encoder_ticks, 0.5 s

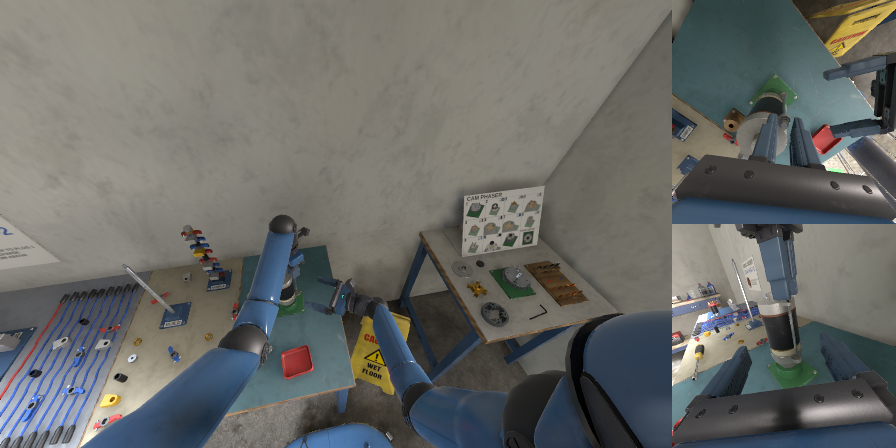R joints 0 6 66 95 -60 72, 559 -24 162, 50 86 -9, 87 -50 0, 94. L joints -18 36 68 0 -104 142, 615 44 224, 0 0 -100, -83 -56 0, 21. Torso joints 790. Base. Camera 111 -16 939, 70 -13 -70, -18 -98 0
2048,2120,2793,3125,1368,2865,94,1847,2462,2823,2051,859,3664,21,790,0,0,2048

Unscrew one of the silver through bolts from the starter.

2048,2120,2794,3125,1368,2865,94,1847,2465,2818,2049,860,2916,21,790,0,0,2048
